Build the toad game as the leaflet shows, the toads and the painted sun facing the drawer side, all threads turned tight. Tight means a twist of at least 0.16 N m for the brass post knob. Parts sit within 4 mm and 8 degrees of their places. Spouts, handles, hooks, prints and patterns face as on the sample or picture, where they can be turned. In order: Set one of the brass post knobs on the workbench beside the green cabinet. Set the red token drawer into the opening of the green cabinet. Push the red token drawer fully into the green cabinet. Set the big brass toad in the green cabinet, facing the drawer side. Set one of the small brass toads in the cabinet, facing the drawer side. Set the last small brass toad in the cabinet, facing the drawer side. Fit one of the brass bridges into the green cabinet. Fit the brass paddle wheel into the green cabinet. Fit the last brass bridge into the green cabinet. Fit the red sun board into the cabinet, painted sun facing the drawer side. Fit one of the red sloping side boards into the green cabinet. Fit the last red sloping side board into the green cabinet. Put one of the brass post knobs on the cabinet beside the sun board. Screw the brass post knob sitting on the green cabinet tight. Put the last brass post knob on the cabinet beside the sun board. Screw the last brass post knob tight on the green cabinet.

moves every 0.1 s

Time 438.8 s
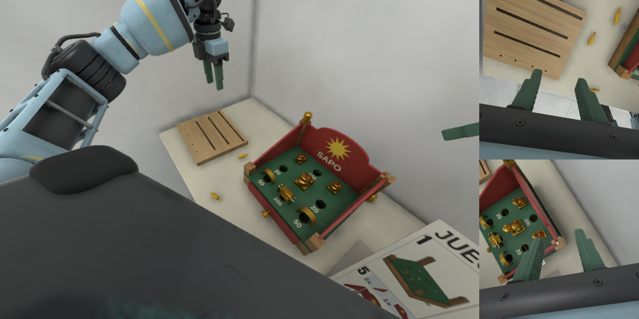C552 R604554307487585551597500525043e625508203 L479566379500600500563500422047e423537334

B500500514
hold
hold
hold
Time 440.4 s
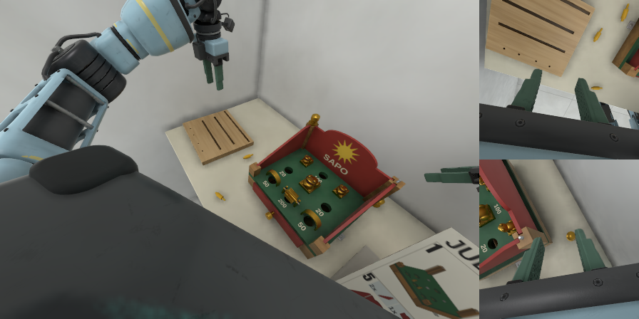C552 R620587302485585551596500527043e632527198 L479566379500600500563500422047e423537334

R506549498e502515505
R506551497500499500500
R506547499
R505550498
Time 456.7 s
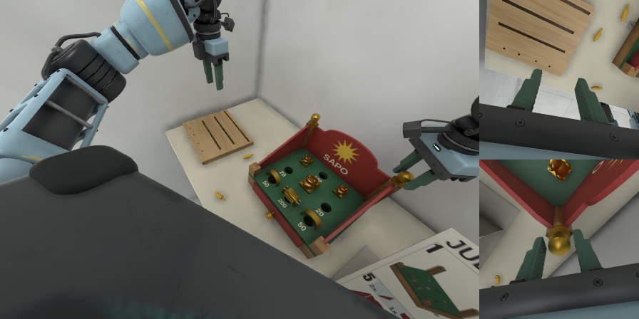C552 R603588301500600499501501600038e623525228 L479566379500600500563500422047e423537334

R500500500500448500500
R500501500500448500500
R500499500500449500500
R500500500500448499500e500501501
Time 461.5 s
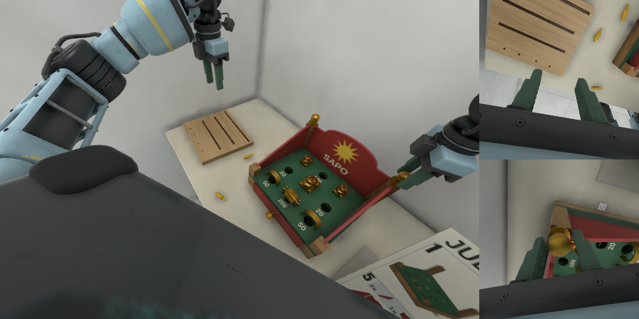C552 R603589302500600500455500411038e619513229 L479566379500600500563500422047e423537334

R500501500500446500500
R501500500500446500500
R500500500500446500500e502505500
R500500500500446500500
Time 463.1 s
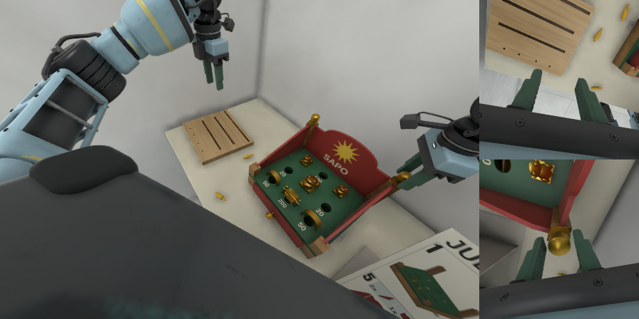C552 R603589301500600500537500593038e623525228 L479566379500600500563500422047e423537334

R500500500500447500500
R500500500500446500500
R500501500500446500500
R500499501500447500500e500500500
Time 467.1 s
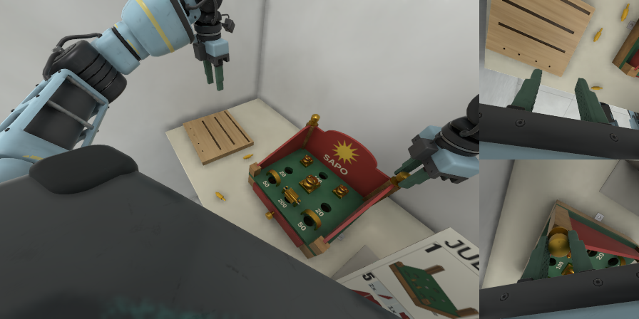C552 R603590302500600499460499408026e619515229 L480567379500600500563500422047e423538334

R500500500500552500500
R500500500500548500500
R500500500500530500500
hold
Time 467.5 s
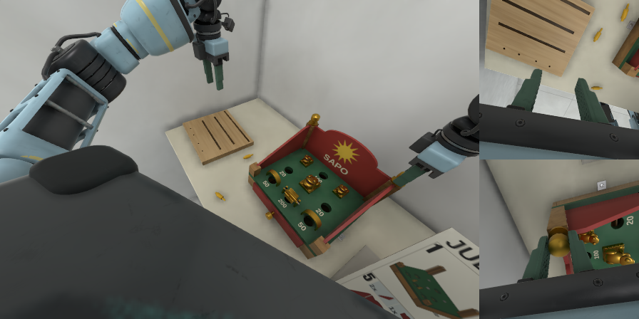C552 R603589301500600499414500448026e618511229 L479566379500600500563500422047e423537334

hold
hold
R500500500500496500512
R500500500500488500500
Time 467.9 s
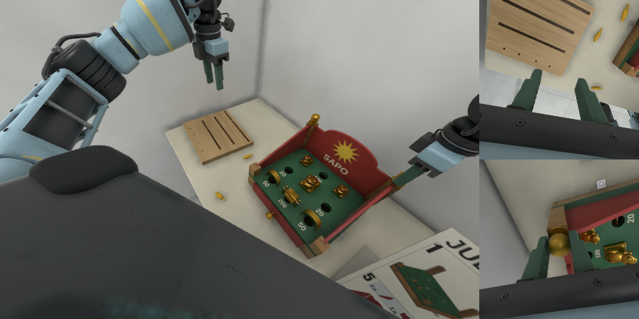C552 R603589301500600499414500450035e618511229 L479566379500600500563500422047e423537334

R500500500500472500500
R500500500500457500500
R500501500500450500500e503506499
R500500500500448500500
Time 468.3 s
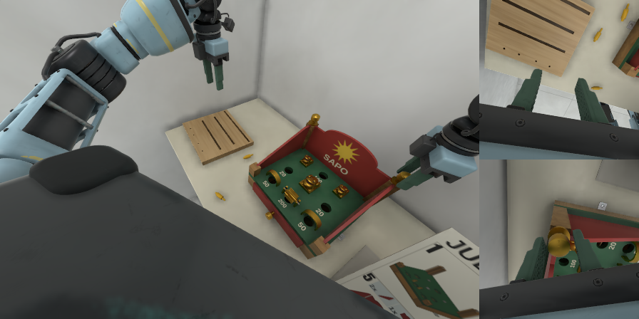C551 R603589301500600499454499411038e619514229 L479566379500600500563500422047e423537334

R500500500500448500500
R500500500500448500500
R500500500500449500500
R500500500500449500500e502505500
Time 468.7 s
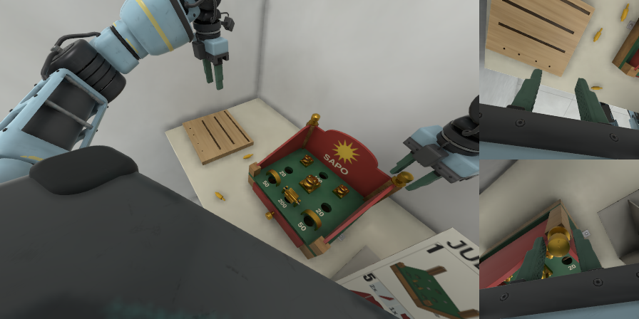C552 R603589301500600499529499404038e620517228 L479566379500600500563500422047e423537334

R500500500500448500500
R500500500500448500500
R501501500500449500500
R501500501501448500500e502504499
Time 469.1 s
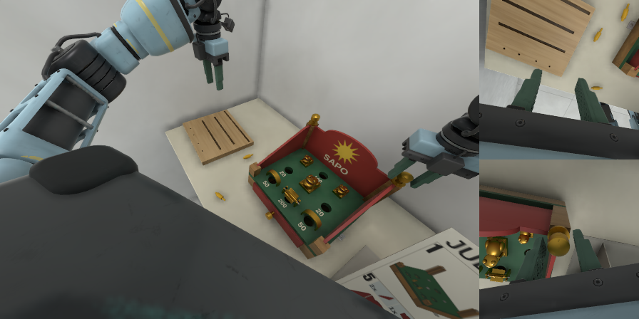C552 R603589301500600499583499444038e622520228 L479566379500600500563500422047e423538334

R500500500500448500500
R499499500500448500500
R500500500500448500500
R500501500500451500500e501505501
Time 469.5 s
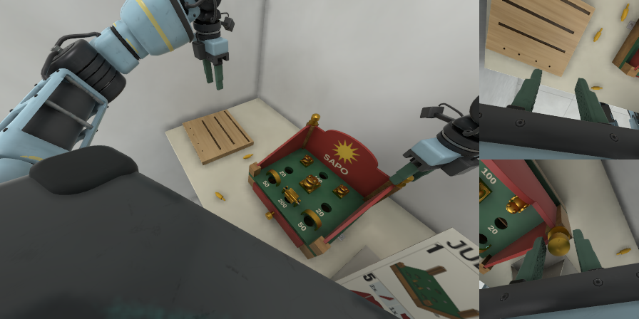C552 R603589301500600500596500528038e622522228 L479566379500600500563500422047e423537334

R500501499500466500500
R500499500500482500486
R500500500500495500500
R500500500500506500500
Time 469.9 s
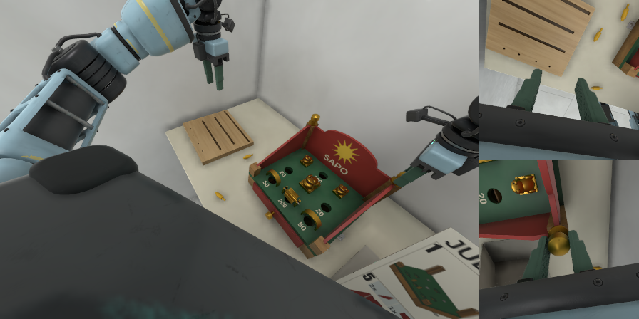C552 R603589301500600499582500558027e623524228 L479566379500600500563500422047e423538334

R500500500500525500500
R500500500500544500500e498494501
R500500501500553500500
R500500501500554500500
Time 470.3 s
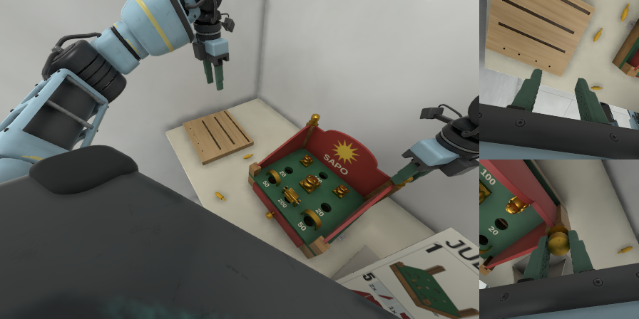C551 R603589301500600499600500506026e622522228 L479566379500600500563500422047e423538334

R501500501500554500500e498493500
R501500501500554500496
R500500500500482500500
hold
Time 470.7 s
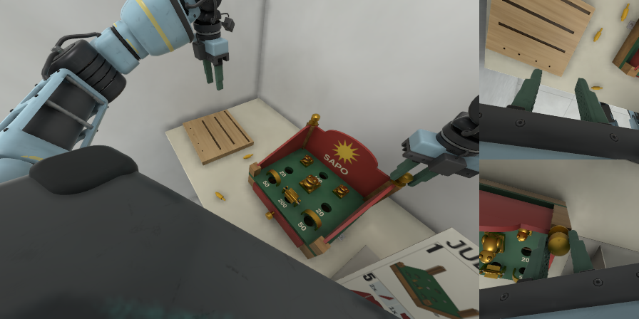C552 R603589301500600499591500459026e622520228 L479566379500600500563500422047e423537334

hold
hold
hold
R500500500500506500500
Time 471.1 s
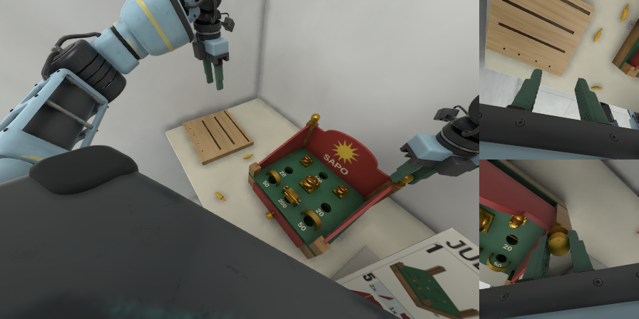C552 R603589301500600499599500483026e622521228 L479566379500600500563500422047e423537334

R500500500500511500500
R500500500500513500500
R500500500500514500500
R500500500500514500500
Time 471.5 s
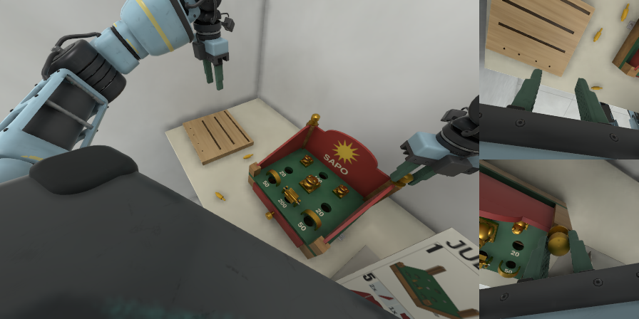C552 R603589301500600499594500466026e622521228 L479566379500600500563500422047e423537334

R500500500500513500500
R500500500500508500500
hold
hold
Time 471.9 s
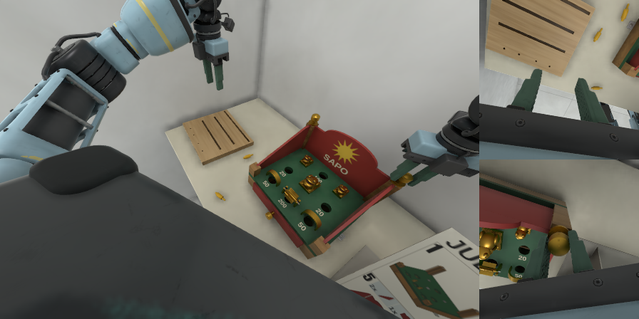C552 R603589301500600499589500455026e622521228 L479566379500600500563500422047e423537334

R500500500500507500500
R500500500500514500500
R500500500500517500500
R500500500500517500500
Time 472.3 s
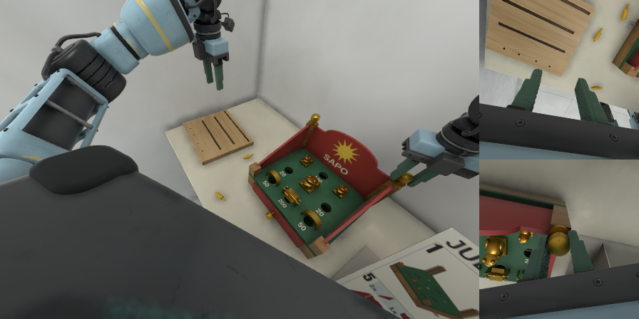C552 R603589301500600499583500445027e622520228 L479566379500600500563500422047e423537334

R500500500500518500500
R501500501500517500500
R501500501500512500500e499494500
R501500500
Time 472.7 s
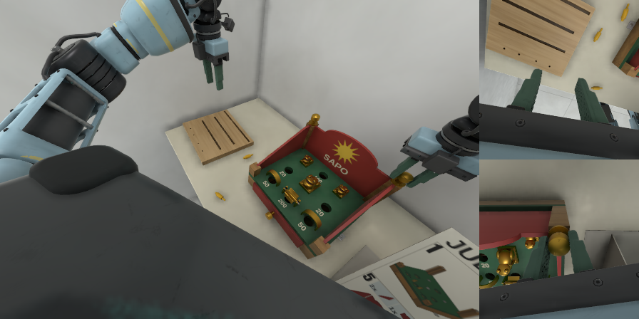C552 R603589301500600499570500428026e621520228 L479566379500600500563500422047e423537334

hold
hold
R500500500500503500521
hold
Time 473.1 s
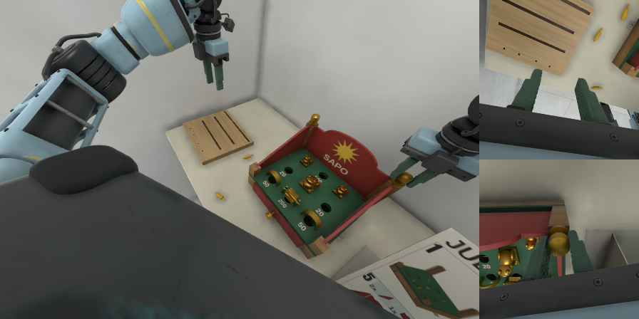C552 R603589301500600499569500427032e621519228 L479566379500600500563500422047e423538334

hold
R500500500
R500498500
R500494500
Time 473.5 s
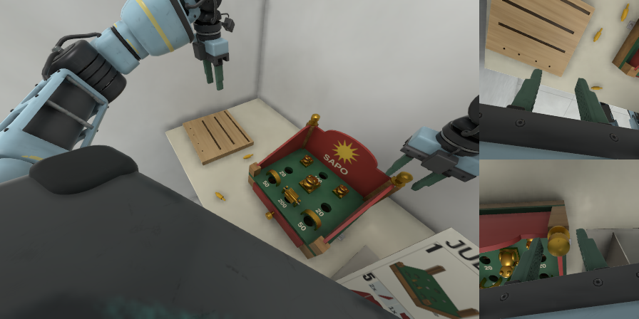C552 R603589301500600499567500426047e621519228 L479566379500600500563500422047e423538334

R500487500
R500479499500499499500
R502474496502498497500
R504473492505496495500
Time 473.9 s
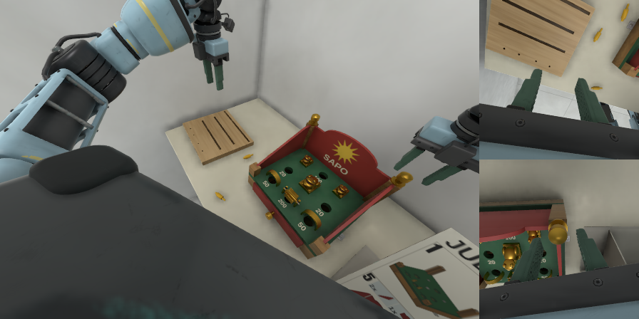C552 R603581301502600501568499427047e621515226 L479566379500600500563500422047e423537334

R507476485509494492500
R510479478513491488500
R512481474516489486500
R512482473518488486500
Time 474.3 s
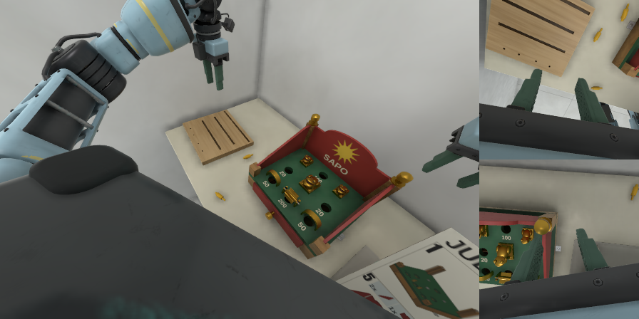C552 R607571292517597520577500436047e626512210 L479566379500600500563500422047e423538334

R511482473519487486500
R511481473519487487500e512526441
R510482475519488489500
R508484477518490490500
